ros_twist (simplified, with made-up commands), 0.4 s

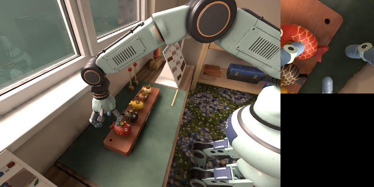R 579 226 134, -1 0 -100, 100 -1 -1, 67, tips 0 -47 146, 34 19 142, -34 20 142. Base. Camera 297 513 592, 31 -72 -63, -92 -39 -1

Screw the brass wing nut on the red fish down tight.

twist: {linear: {x: -0.070, y: -0.016, z: 0.031}, angular: {x: 0.00, y: 0.01, z: 0.93}}
gripper: {position: 0.048}
thumb: {thumb_x: 0.000, thumb_y: 0.030, thumb_z: -0.015}
index: {index_x: -0.012, index_y: -0.006, index_z: 0.002}
middle: {middle_x: 0.012, middle_y: -0.007, middle_z: 0.002}
cmd_vel: {linear: {x: 0.000, y: 0.000}, angular: {z: 0.000}}
